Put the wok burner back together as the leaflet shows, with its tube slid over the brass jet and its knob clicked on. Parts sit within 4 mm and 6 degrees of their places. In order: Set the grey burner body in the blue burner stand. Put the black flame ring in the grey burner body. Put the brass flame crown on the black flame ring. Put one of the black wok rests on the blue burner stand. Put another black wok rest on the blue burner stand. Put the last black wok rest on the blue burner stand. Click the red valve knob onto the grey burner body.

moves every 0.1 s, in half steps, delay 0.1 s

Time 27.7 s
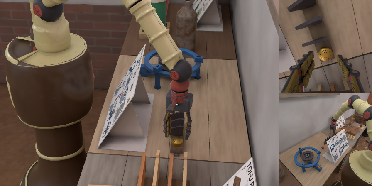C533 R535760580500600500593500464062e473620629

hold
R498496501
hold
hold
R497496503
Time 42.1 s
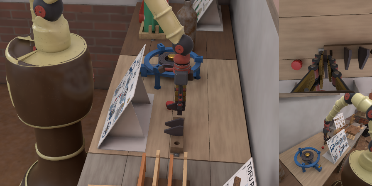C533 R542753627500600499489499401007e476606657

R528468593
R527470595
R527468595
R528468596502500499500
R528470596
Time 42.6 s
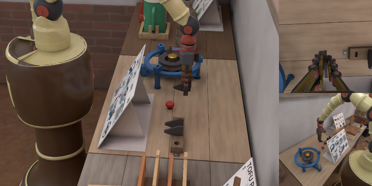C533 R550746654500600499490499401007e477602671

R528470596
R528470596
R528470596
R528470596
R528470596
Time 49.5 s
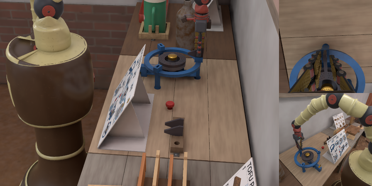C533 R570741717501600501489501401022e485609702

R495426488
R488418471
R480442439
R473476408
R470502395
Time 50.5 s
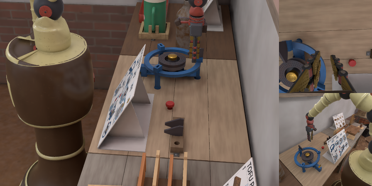C533 R558731676501600502489502401027e475597681

R468522399
R468522399497500500500
R471522399
R469520401
R468520402
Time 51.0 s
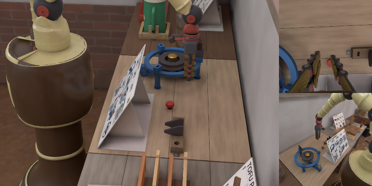C533 R551738651501600502490502401027e474599670

R468522402497500500500
R469522401
R469522401
R469524401
R468530405
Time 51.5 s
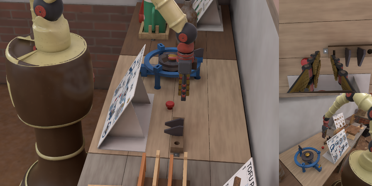C533 R543745623501600501490501401027e473603655

R471538412
R477548428
R486556462
R495554491
R498546504
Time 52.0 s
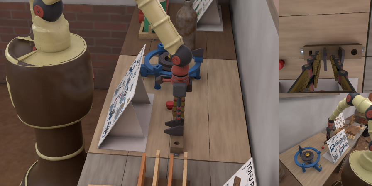C533 R538760605500600501490501401027e475614641

R498532504
R498514501
R497502500
hold
hold
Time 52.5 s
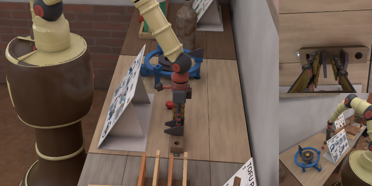C533 R538765605501600500490500401027e476618640

hold
hold
R498496504
R497494505
hold
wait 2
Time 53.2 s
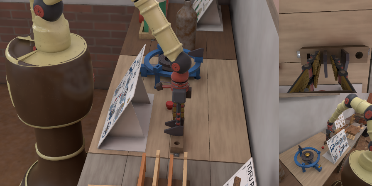C533 R538764605501600500490500401027e476617641

R498500501497500500473
R498502501
hold
hold
hold
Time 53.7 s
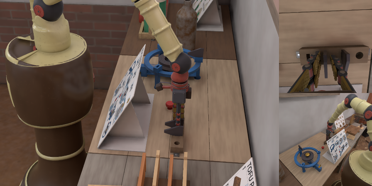C533 R538765605501600499490499401023e477618641

hold
R498496501
hold
hold
hold
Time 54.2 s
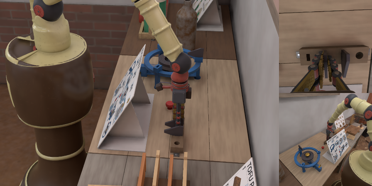C533 R538765605501600499490499401007e477618641

R498478501
R498458504500502500500
R496442514500504500500
R492438530500510500500
R486442561500530500500
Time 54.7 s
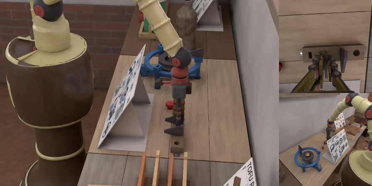C533 R538759606501600499488499401007e474613643

R482450585501550502500
R478460596501562502500
R477464594501570502500
R477468594501572502500
R479472593501572502500
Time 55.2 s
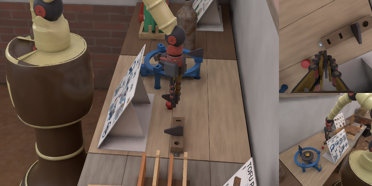C533 R532746631500600498439499421007e467597660

R480472595501572502500
R478470596502574499500
R477470597502574499500
R477472597503572500500
R478472596501572502500
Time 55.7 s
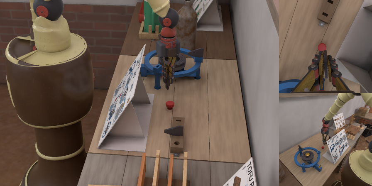C533 R528740654500600498404500471007e462590671

R478472596501574502500
R480474598503574500500
R480476598503570500500
R478480596501560502500
R480488592500548500500
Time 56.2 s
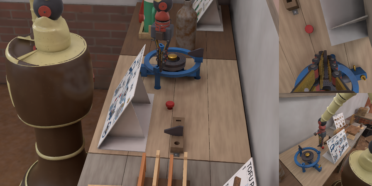C533 R522734680499600499408500538007e455584684

R485504567502528499500
R491516536503510500500
R497512513
hold
hold
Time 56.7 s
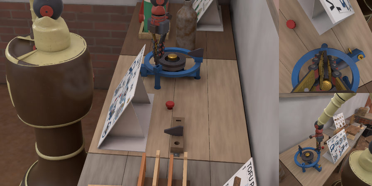C533 R519735696499600499419499558007e454584691

hold
hold
hold
R499498498
R499498496
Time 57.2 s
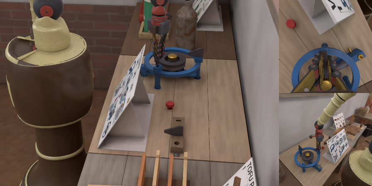C533 R519735696499600500419499558007e454584691

hold
hold
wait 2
R499498498502502499500
R499502498
R499506498
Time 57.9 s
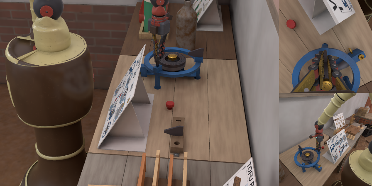C533 R519736695499600500419499559007e455585691

R499508498
R499508498
R497506500
R497506500
R497506500
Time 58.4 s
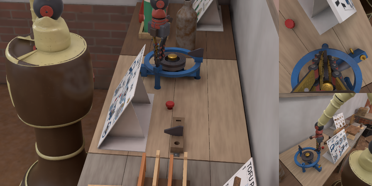C533 R519739695499600500419499559007e457586691

R499508498
R499508498
R499506498
R497506500
R497508500
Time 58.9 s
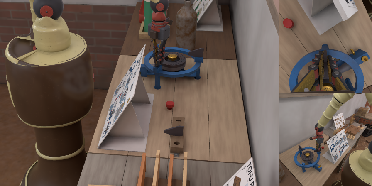C533 R519742695499600500419499559007e459588691

hold
R499500498
hold
hold
R499496498
hold
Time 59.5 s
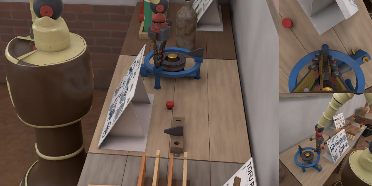C533 R519743695499600500419499559007e459589691

hold
hold
R499498498500500500515
hold
hold
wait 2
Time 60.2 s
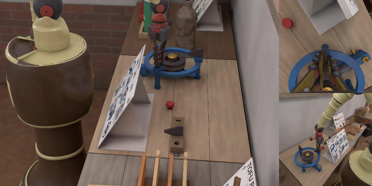C533 R519743695499600500419499559009e459589691

hold
R497496500
hold
R497494500
R499480498
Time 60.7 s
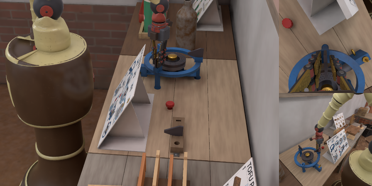C533 R519743695499600500419499559022e459588691

R499460498500500500505
R499436490500498500500
R502420477500494500500
R506438445500480500500
R512470412500462500500
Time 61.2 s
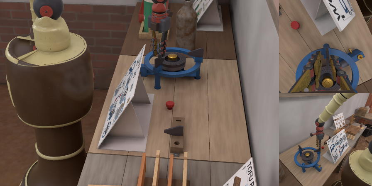C533 R520728689500600500415500553026e450581688

R517500395500446500500
R520514392500436500500
R515524393500432500500
R515524393499430498500
R514524395499430498500
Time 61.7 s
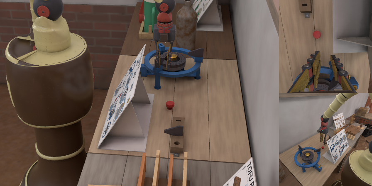C533 R525732661500600501400500497027e456585675

R512524396499430498500
R515526396497430497500
R515526396497432497500
R515526396497432500500
R515526399497430500500
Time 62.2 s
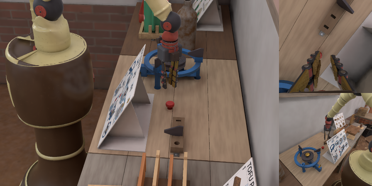C533 R530739632500600501422501437027e463594659

R515526399499430498500
R515526396499432498500
R514528398499434498500
R513532400499436498500
R513542409497452497500
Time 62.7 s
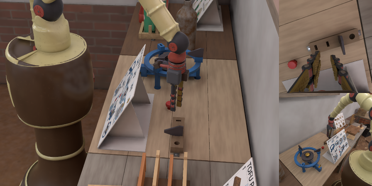C533 R534746606499600502469501405027e468603646

R511552423497470497500
R506556454499484498500
R501556486
R498548501
R495536504
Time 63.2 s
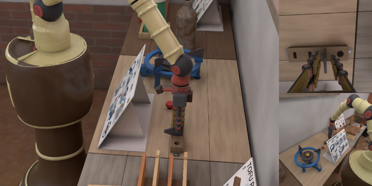C533 R536762593499600502489502401027e475620634

R498518501
hold
hold
hold
R497498503
hold
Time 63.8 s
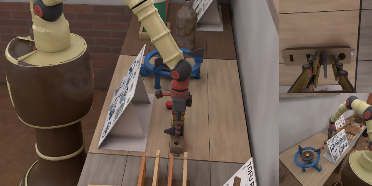C533 R536765593500600501489501401027e475621634

R495498504
hold
hold
hold
R498496501500500500473
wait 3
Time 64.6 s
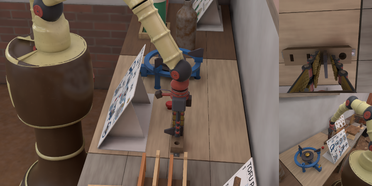C533 R536765593500600501489501401027e475621634

hold
hold
hold
hold
hold
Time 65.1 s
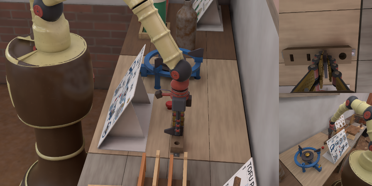C533 R536765593500600501489501401008e475621634

hold
hold
hold
hold
hold
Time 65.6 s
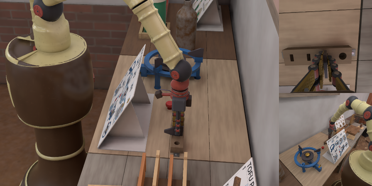C533 R536765593500600501489501401007e475621634

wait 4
R497494500
hold
hold
hold
R498476501
R498458504
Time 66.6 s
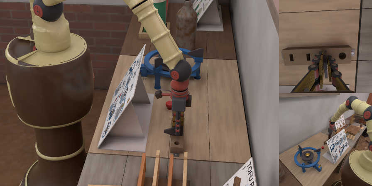C533 R536765593500600501489501401007e475621634

R501448517
R502452537500498500500
R508458566500490500500
R512464589500482500500
R514468601500474500500
